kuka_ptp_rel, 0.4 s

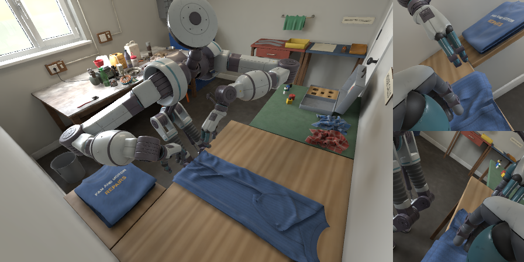R joints -25 58 60 136 114 -90 -70, 304 -424 122, 1 1 -100, -2 100 1, 45, tips 22 25 154, 30 90 155, 6 91 155. L joints 115 19 -91 135 65 -59 32, 362 -199 139, 0 -1 -100, -2 100 -1, 45, tips 22 -25 153, 30 -90 154, 6 -91 155. Torso joints 395. Base. Camera 779 -790 797, -50 59 -63, 80 60 -8

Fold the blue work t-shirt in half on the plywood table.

R: PTP_REL {A1 -0.06, A2 -0.17, A3 -0.09, A4 -0.09, A5 -0.13, A6 -0.06, A7 -0.24}
R: GRIP(44.4)
L: PTP_REL {A1 -1.96, A2 -2.38, A3 -1.19, A4 2.35, A5 -4.04, A6 -1.80, A7 4.46}
L: GRIP(44.4)
